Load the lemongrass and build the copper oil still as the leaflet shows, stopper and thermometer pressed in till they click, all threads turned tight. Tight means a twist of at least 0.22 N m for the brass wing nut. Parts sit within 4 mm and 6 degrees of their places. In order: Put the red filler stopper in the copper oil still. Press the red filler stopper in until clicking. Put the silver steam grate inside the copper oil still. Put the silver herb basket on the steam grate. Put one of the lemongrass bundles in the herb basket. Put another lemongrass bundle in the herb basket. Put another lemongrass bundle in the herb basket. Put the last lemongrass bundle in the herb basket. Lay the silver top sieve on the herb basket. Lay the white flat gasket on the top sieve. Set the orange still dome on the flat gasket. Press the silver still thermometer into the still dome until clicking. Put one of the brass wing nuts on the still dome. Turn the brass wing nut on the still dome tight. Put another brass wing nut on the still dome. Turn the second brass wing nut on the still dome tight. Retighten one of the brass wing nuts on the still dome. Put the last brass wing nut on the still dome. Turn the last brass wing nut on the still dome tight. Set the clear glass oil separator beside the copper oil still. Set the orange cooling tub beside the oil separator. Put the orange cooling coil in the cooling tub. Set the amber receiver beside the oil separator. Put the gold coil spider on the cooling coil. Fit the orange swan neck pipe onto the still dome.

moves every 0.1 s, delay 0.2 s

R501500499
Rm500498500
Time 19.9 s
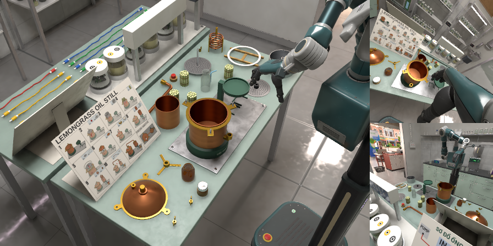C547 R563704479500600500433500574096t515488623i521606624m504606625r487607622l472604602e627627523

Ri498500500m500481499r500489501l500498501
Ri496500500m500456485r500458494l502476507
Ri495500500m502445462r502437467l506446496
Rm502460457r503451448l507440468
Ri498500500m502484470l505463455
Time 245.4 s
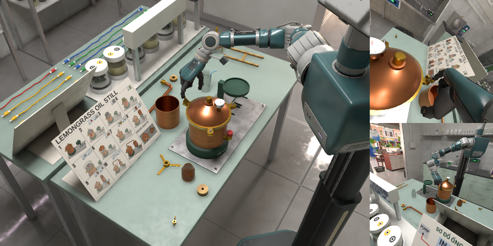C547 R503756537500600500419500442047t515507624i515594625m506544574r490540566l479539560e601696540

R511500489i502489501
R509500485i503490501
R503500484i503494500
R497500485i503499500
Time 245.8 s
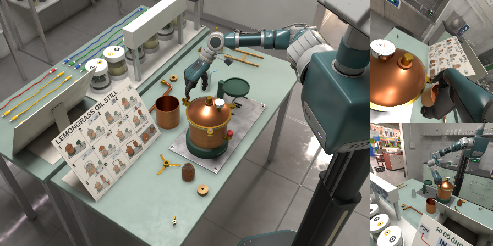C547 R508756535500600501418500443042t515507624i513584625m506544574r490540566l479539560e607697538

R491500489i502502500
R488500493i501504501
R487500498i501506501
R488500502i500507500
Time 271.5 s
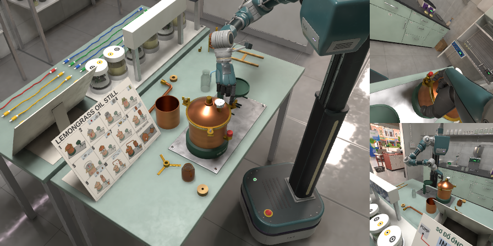C547 R539757533500600501511501401046t515507625i514594625m506543574r490540566l479539560e573715627

R512500508i501490501
R514500504i503488501
R517500499i504488501
R516500493i504492500
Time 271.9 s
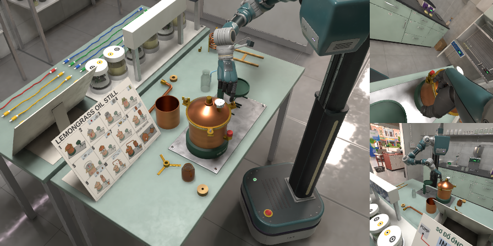C547 R542756536500600501510501401044t515508625i512591625m506543574r490540566l479539560e575714630

R512500488
R506501485i502502500
R500501485i501505501
R495501487i500507501
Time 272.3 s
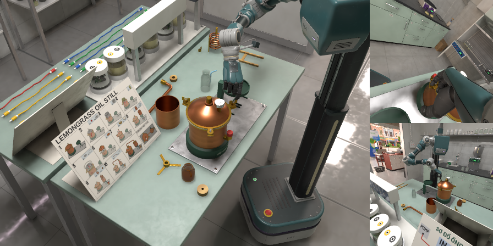C547 R547757533500600501511501401038t515508625i516578625m506543574r490540566l479539560e576716629

R492500490i500508500
R489500494i499508500e496503492
R487499499i498507500
R487499503i498507500
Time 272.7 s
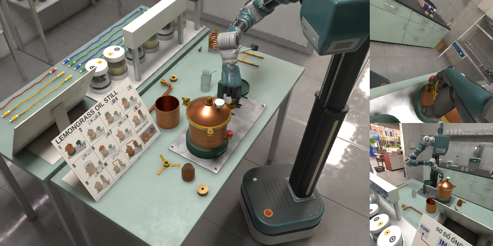C547 R544757529500600501511501401040t515508625i517582626m506543574r490540566l479539560e574718625

R488500508i497504499
R493500512i497501499
R497499513i498498499
R503499512i499495500
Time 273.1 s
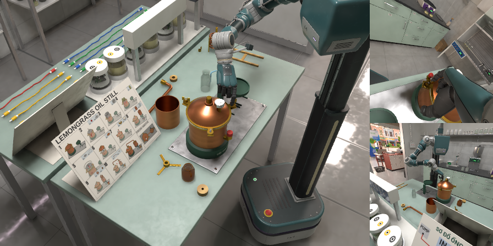C547 R540757531500600501511501401045t515508625i516592625m506543574r490540566l479539560e572718624

R506499511i499492501
R506499507i500490501
Ri502488501
R503500502i503486501
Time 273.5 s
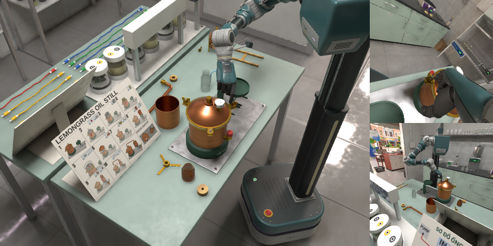C547 R540757535500600501511501401046t515507625i512595624m506543574r490540566l479539560e575715628

Ri504485501
Ri504485501
Ri505484501
Ri505484501
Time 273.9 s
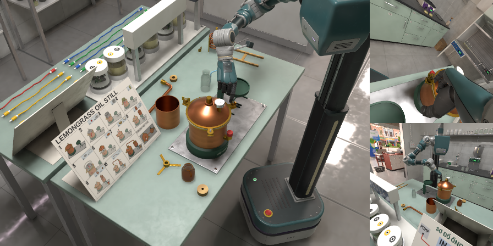C547 R541757535500600501510501401045t515507625i512592624m506543574r490540566l479539560e575715629

Ri505483501
hold
Ri504484500
hold
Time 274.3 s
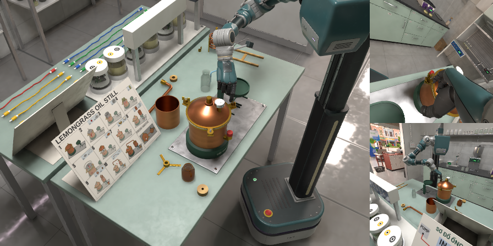C547 R540757535500600501510501401042t515507625i514587625m506543574r490540566l479539560e575715629

Ri503491500
Ri503494500
Ri502496500
R502500501i502497500
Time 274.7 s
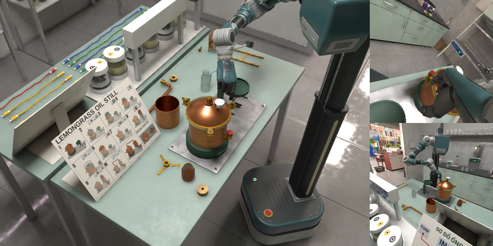C547 R540757536500600501510501400039t515508625i516580625m506543574r490540566l479539560e575715629

R500500499i502498500
R498501498i502499500
R498501498i501501500
R501500499i500503500
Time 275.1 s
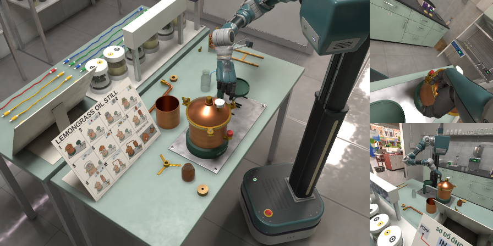C547 R540757535500600501510501401038t515508625i517580626m506543574r490540566l479539560e575715629

R506500501i500504500
R511500503i498505500
R514499502i499505500
R516499499i500504500
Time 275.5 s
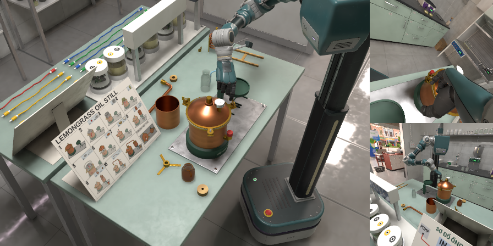C547 R540757536500600501510501401040t515508625i516583625m506543574r490540566l479539560e575715629

R518500496
R519500494i503504500
R519500492i504505500
R519500492i504506500
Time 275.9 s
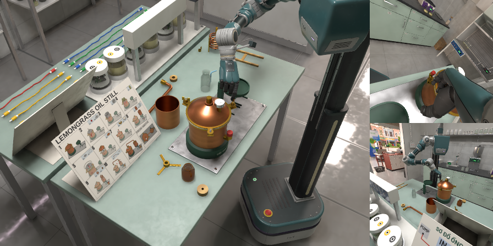C547 R543757536499600501509501400040t515508625i513583625m506543574r490540566l479539560e577714630

R518500493i505509500
Ri505511500
Ri506513500
Ri506514500
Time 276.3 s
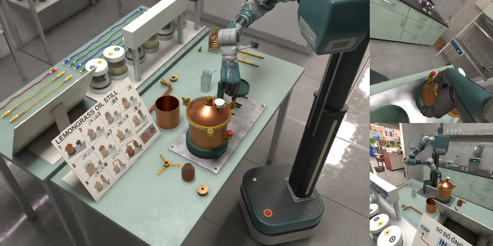C547 R544757535498600501507502400039t515508625i513580625m506543574r490540566l479539560e578715630

Ri507515500
Ri508516500
Ri508517500
Ri509518500
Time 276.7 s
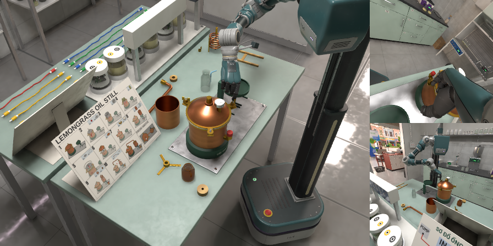C547 R544757535498600502507502400039t515508625i513580625m506543574r490540566l479539560e578715630

R515501495i510519499
R509501498i511520499
R503499501i511520498
R499494502i512520498
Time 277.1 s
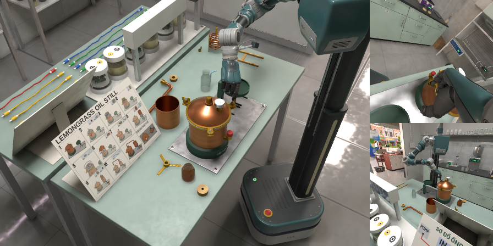C547 R544757536498600501507502400039t515508625i513582626m506543574r490540566l479539560e578715630

R495486501
R488476498
R477473496499499500500
R460479495500501500500i497498500
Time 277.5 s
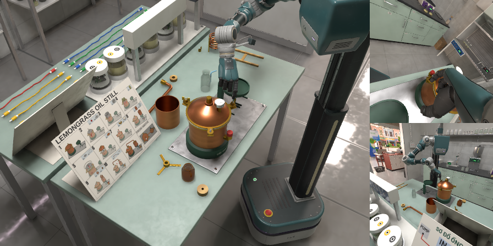C547 R541752537500600502510502400047t515508625i523597625m506543574r490540566l479539560e574713630

R448487496i492487501
R444494496500502500500i492486501
R446497496500502500500i495491501
R448498495500502500500
